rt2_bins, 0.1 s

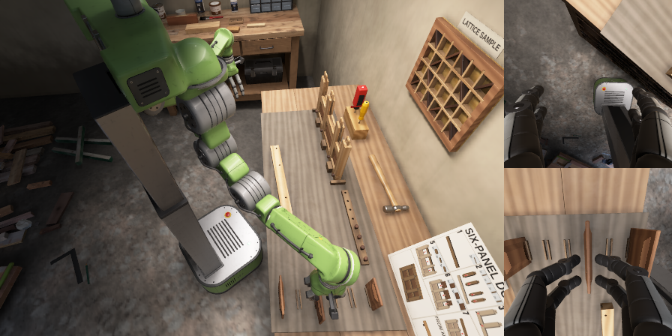R 126 -640 141, 0 0 -100, -82 57 0, 21, tips 18 -18 147, 18 18 147, -18 18 146, -18 -19 146. L 425 314 230, 0 0 -100, 0 -100 0, 126, tips 18 74 147, 18 -74 147, -18 -74 147, -18 74 147. Base. Camera -99 -702 989, 31 54 -78, 81 -58 -8

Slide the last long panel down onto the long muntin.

0 128 128 123 128 128 128 214 128 128 128 128 128 128 128 128 128 128 128 128 128 128 128 128 128 128 0 128 128 128 128 128 128 128 128 128 128 128 128 128 128 128
